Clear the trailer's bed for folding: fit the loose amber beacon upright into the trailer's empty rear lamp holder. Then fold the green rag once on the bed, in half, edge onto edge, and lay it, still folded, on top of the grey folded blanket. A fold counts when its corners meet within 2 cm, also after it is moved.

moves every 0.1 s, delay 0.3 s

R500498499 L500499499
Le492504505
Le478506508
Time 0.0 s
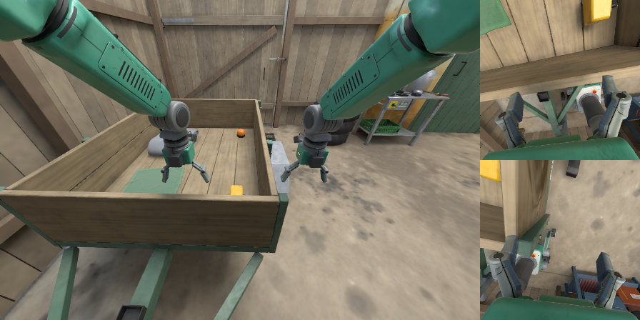C535 R556593349500600500600500499116e566481287 L459589345500600500600500499116e439478285

Le469508510
Le467511511
Le467513511
Le467516511
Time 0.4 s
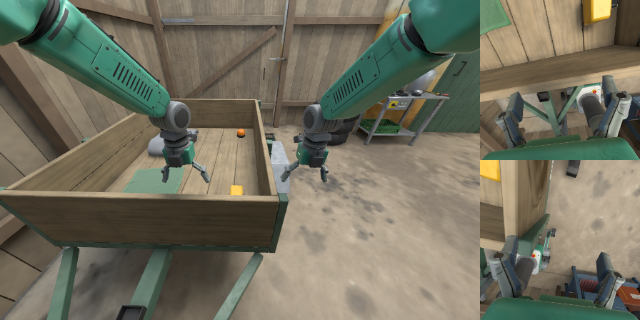C535 R556593349500600500600500499116e565481287 L459589345500600500600500499116e435478286

R500499499 Le467519511
Le467522511
R501498498500500500474 L501498498500500500489e470523511
R508495495500501500500 L510497495500502500500e486515508
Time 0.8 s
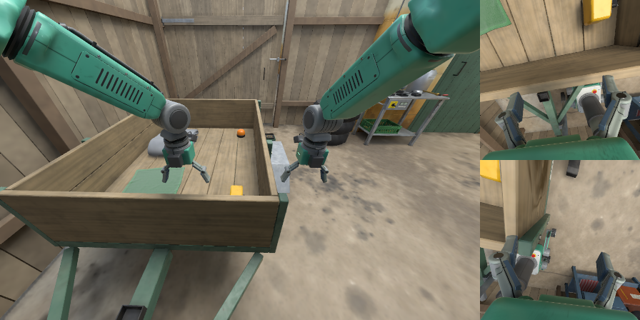C535 R556593349500600500600500499116e566481287 L459589345500600500600500499116e421483289

R517491490500502500500 L521495490500505500500e505505505
R527486485500504500500 L534492485500509500500e518498503
R534483481500505500500 L543490481500511500500e524497503
R539481479500505500500 L548490479500512500500e528497503
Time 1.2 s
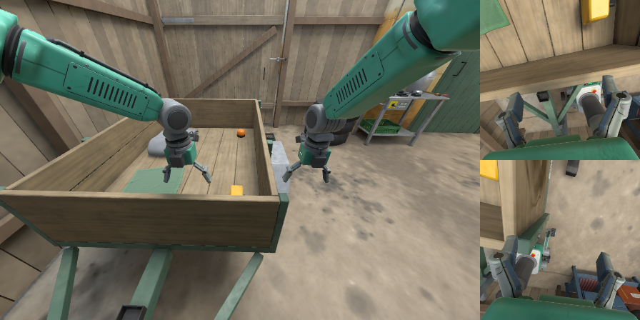C535 R558592348500600500600500498115e567480286 L462589344500600500600500497116e411490292

R542481478500505500500 L550490478500512500500e530498503
R542480478500505500500 L551490478500512500500e532499503
R540481478500505500500 L551490478500513500500e532501502
R534483480500505500500 L550490478500513499500e533503502
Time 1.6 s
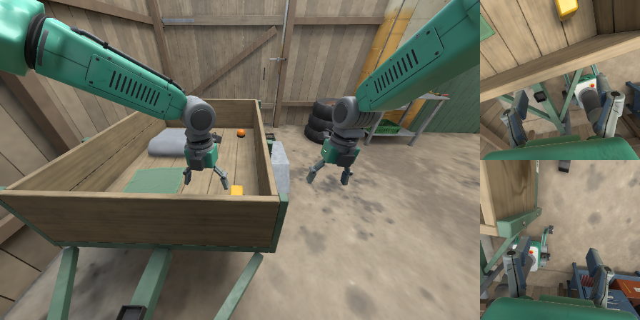C535 R573585340500600500600500491090e574473279 L480586336500600500598500481105e420488293

R528485483499504500500 L549490478500513499500e533504501
R520488488499503499500 L549490478500512499500e534505500
R514492492500502499500 L549491479500512500500e535506499
R507495496 L548491479500513500500e533510501
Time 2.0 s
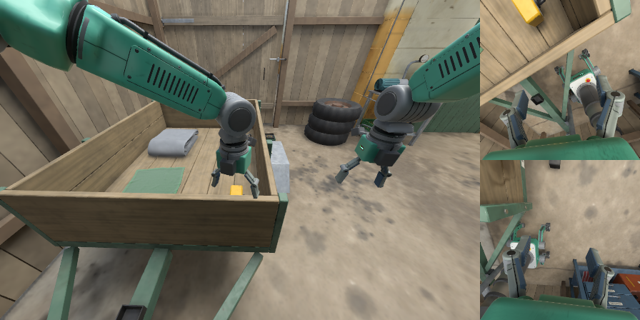C535 R588578332499600501599501484090e583466270 L501582327500600500593500463105e433487293

L547490479500512499500e532512501
R498498499 L542491481500511499500e530511499
L535492484500509499500e527509497
L526494487500507499500e521508497
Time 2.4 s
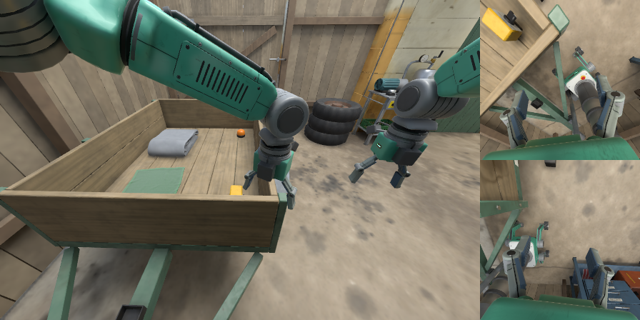C535 R594576329500600500598501482090e586464266 L523578318499600500584501446105e448489293

L517495491500505500500e515507498
L508497495
L502498498
hold
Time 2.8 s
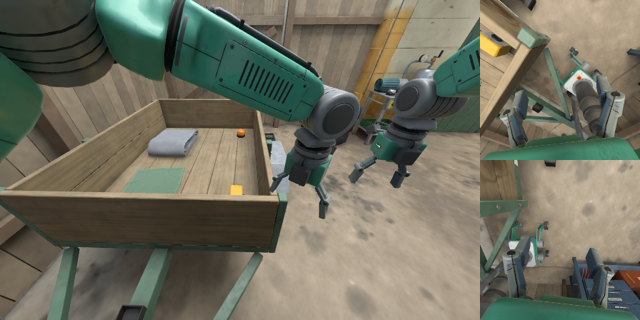C535 R594575329500600500598500482090e586464266 L537576312500600500577500436105e459492291

hold
hold
hold
R499497498 L498497498
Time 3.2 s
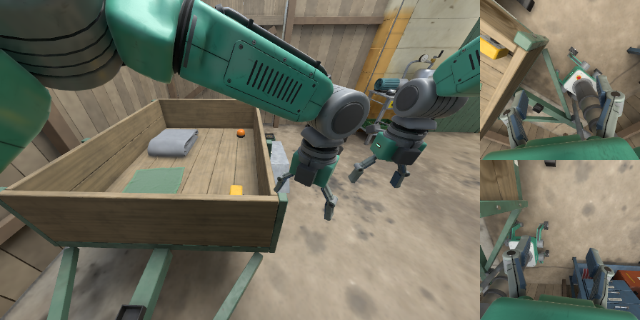C535 R593575329500600500598500482090e586464266 L539575312499600500576500435105e461493291

hold
hold
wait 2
R499502499e501506503 L499503499e501506501
R499509499e501513503 L498510499e501514501
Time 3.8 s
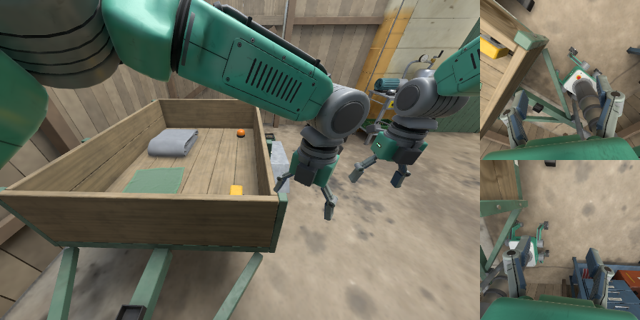C535 R593575329500600500598500482090e586464265 L538575312499600500576500435105e461492291

R499518499e501521504 L498518499e501521502
R499521499e501524504 L499521500e501524502
R499520499e501523503 L499520499e501523501
R499513499e501520501 L499514499e501519500
R499505499e501511501 L499506499e501511500
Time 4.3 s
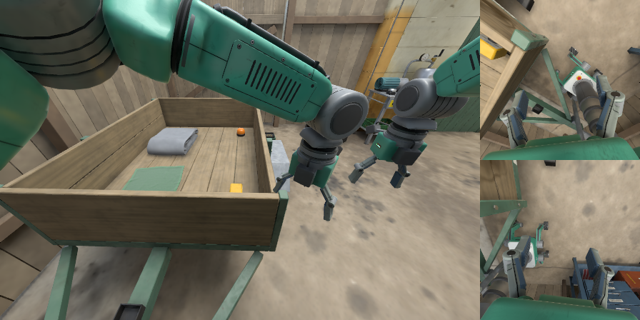C535 R593576329500600500598500482090e586464266 L538576312499600500576500435105e461492291

Re502504502 Le501504501
hold
hold
hold
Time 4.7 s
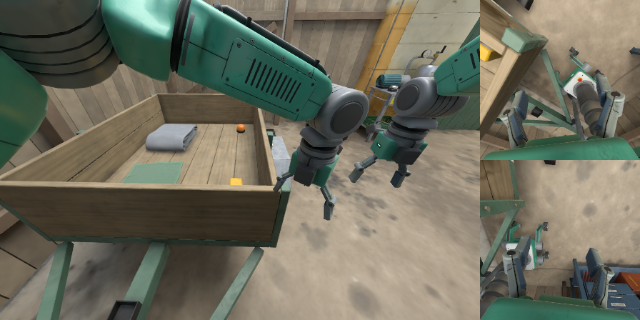C535 R593575329500600500598500482090e585464265 L538575312499600500576500435105e461492291

hold
B501498501
B502494503
B504488505
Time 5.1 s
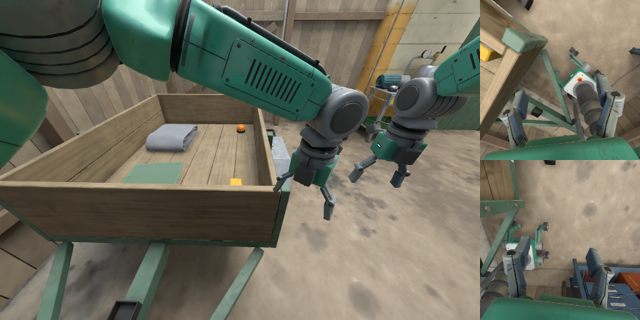C535 R593575329500600500598500482090e586464265 L538575312500600500576500435105e461492291

R501499499 L501499499 B506483507
B509478509
B510475511
B512471513
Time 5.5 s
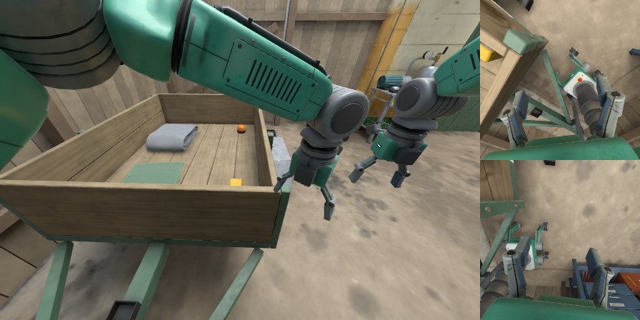C535 R594575329500600500598500482090e587464266 L539575312500600500576500435105e462492291

B513466515
B515462516
B517458518
B518455520
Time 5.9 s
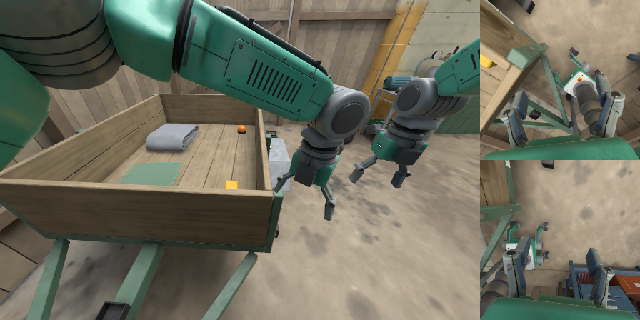C535 R594575329500600500598500482090e587464266 L539575312500600500576500435105e462492291

B520451522
B521448523
B522445524
B523442525
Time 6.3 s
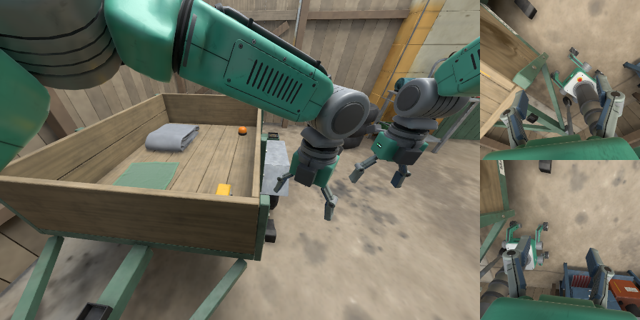C535 R594575329500600500598500482090e587464265 L539575312500600500576500435105e462492291

B525439526
B526437528
B527435529
B527434529
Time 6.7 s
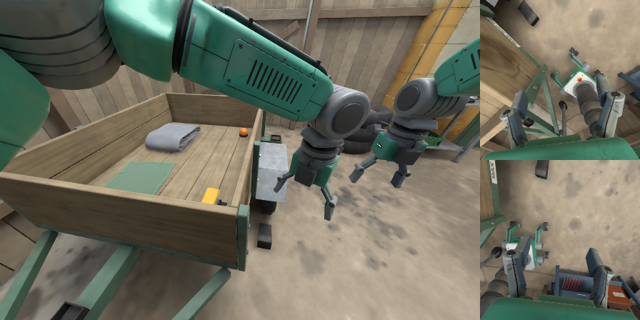C535 R594575329500600500598500482090e587464266 L539575312500600500576500435105e462492291

B528433529
B528432530
B529430531
B529429531
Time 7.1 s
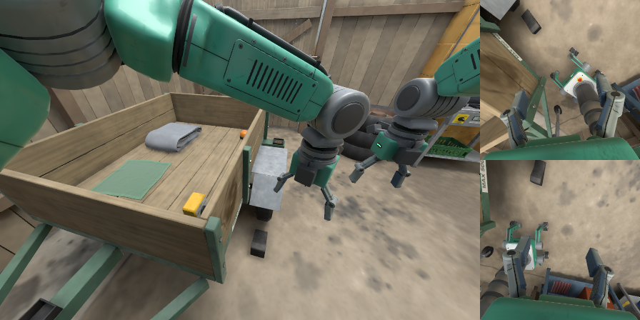C535 R594575329500600500598500482090e586464265 L539575312500600500576500435105e461492291

B529429531
B529430531
B529431530
B528432530
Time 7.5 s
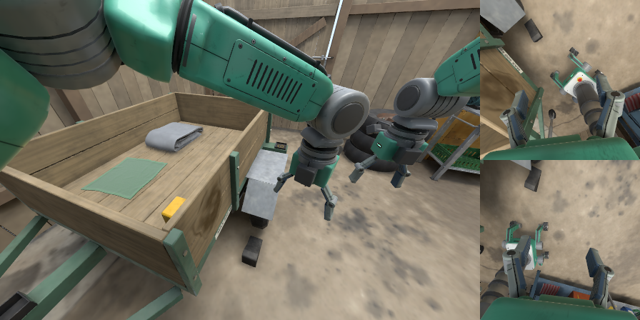C535 R594575329500600500598500482090e586464265 L539575312500600500576500435105e461492291

B528432530
B527434529
B526435528
B526437527
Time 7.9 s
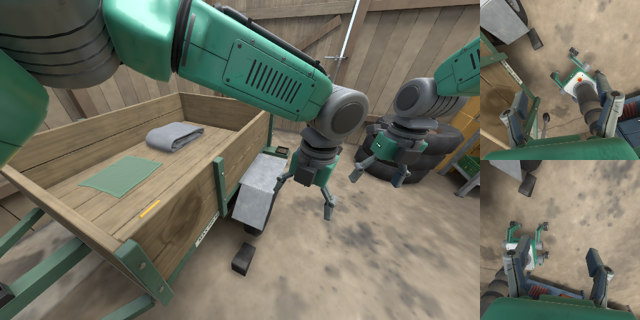C535 R593575329500600500598500482090e586464265 L538575312499600500576500435105e461492291

B525440526
B524443525
B522445524
B521448523
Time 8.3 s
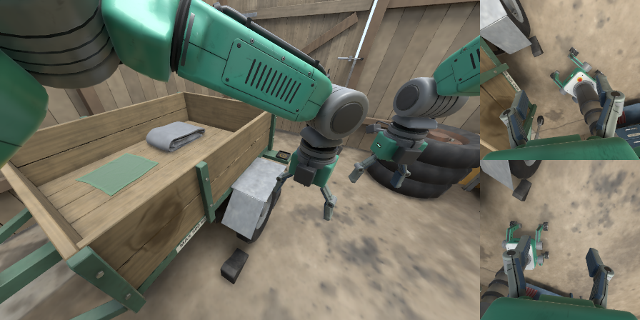C535 R593575329500600500598500482090e585464265 L538575312499600500576500435105e460492291

B519452522
B518455520
B516459518
B515463516
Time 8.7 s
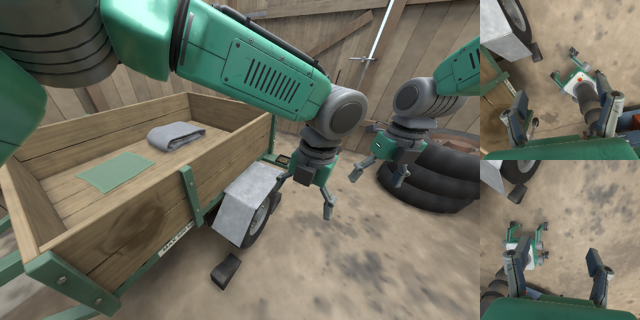C535 R593575329500600500598500482090e585464265 L538575312499600500576500435105e460492291

B513467514
B511471512
B509476511
B508480509
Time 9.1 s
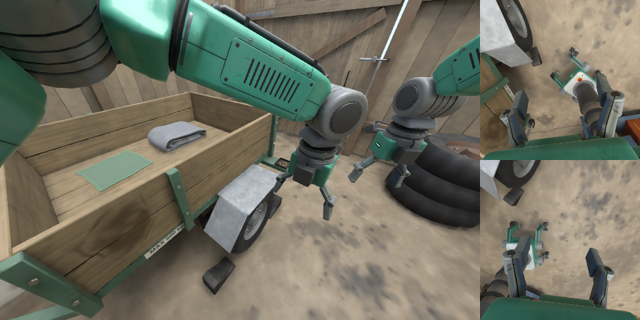C535 R593575329500600500598500482090e584464265 L538575312499600500576500435105e459492291

B506485507
B504490504
B502494502
hold
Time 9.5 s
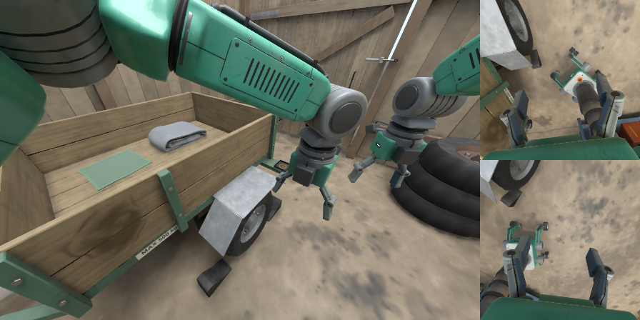C535 R593575329500600500598500482090e584464265 L537575312499600500576500435105e459492291

B501496503
B502492506
B503487509
B503482511
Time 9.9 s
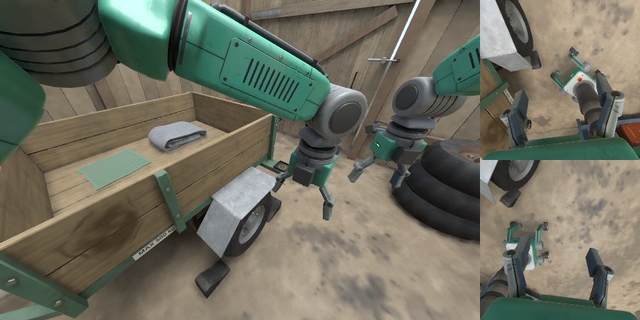C535 R593575329500600500598500482090e584464265 L537575312499600500576500435105e459492291

B504477514
B506473517
B507470520
B508466523
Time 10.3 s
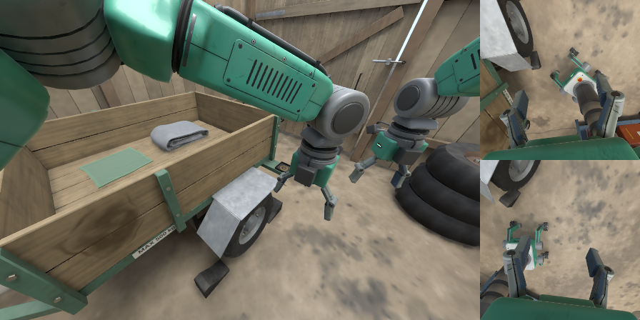C535 R594575329500600500598500482090e587464265 L539575312500600500576500435105e462492291

B508462526
B509459528
B510455530
B512450532
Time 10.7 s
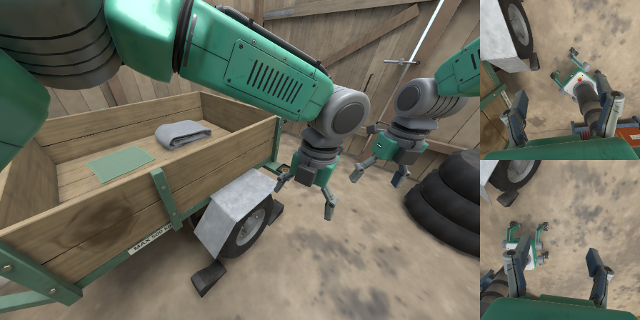C535 R594575329500600500598500482090e587464265 L539575312500600500576500435105e462492291

B513447535
B513444537
B514441539
B515438541
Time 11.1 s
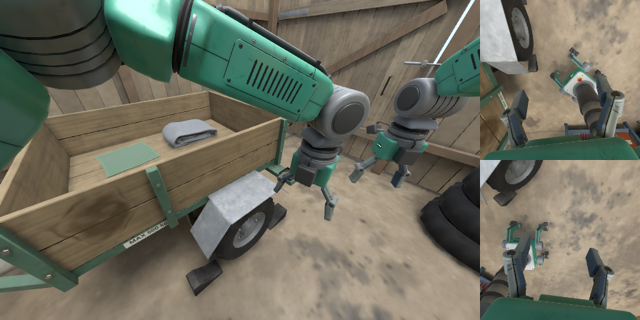C535 R594575329500600500598500482090e587464266 L539575312500600500576500435105e462492291

B515436543
B516434544
B516432545
B517431546
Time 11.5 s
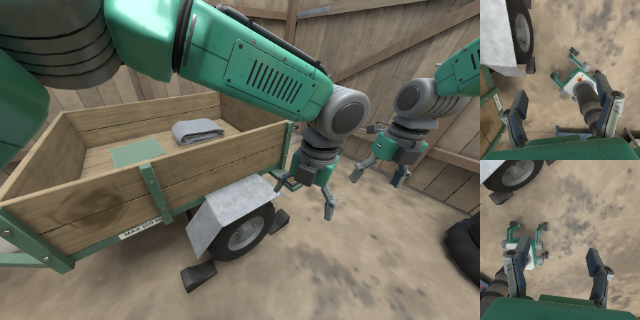C535 R594575329500600500598500482090e587464266 L539575312500600500576500435105e462492291

B517429547
B518428548
B518427549
B518426549
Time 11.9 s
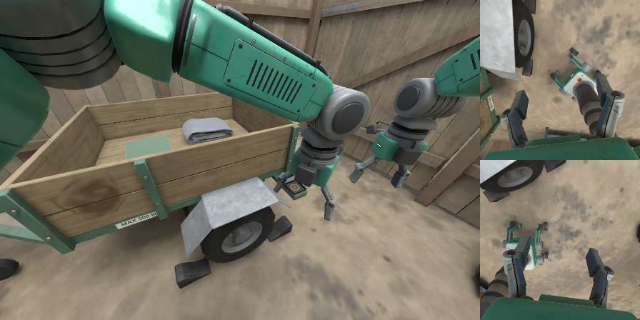C535 R594575329500600500598500482090e586464266 L539575312500600500576500435105e461492291

B518425549
B519426549
B519426549
B518426549
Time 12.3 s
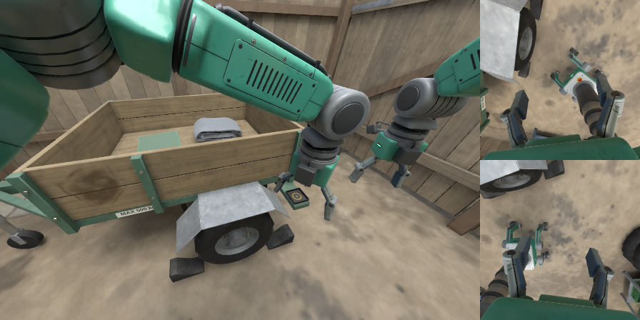C535 R594575329500600500598500482090e586464266 L539575312500600500576500435105e461492291

B517427549
B517429548
B517430547
B517432545
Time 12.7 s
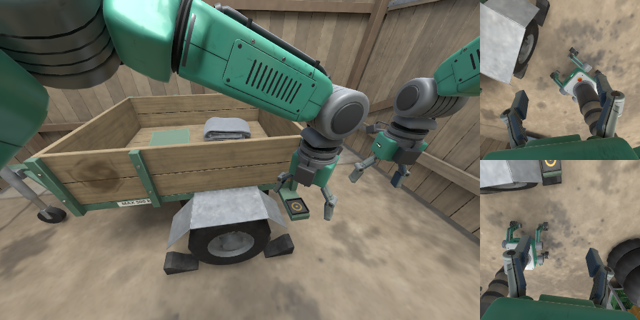C535 R594575329500600500598500482090e586464265 L538575312500600500576500435105e461492291

B517434544
B516435543
B515437542
B514440540
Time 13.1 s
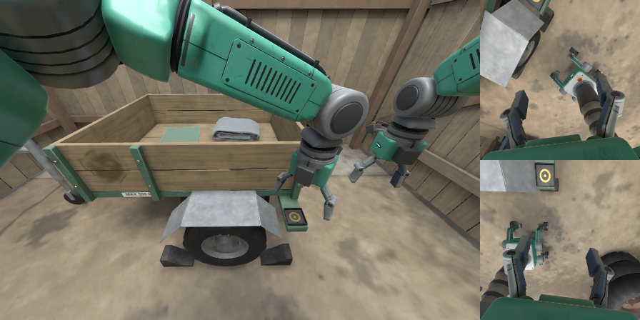C535 R593575329500600500598500482090e585464265 L538575312499600500576500435105e460492291

B513443538
B512446535
B512449533
B511453532
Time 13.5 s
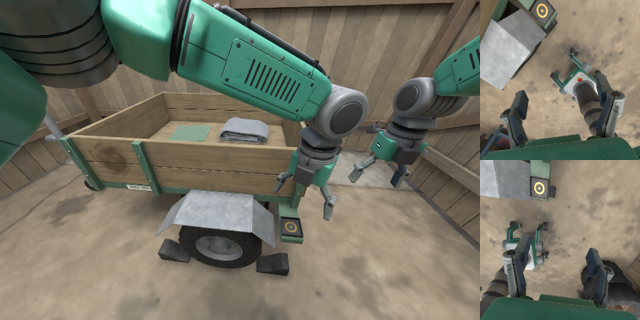C535 R593575329500600500598500482090e585464265 L538575312499600500576500435105e460492291

B510457529
L498498499 B509460527
B508464524
B507468521
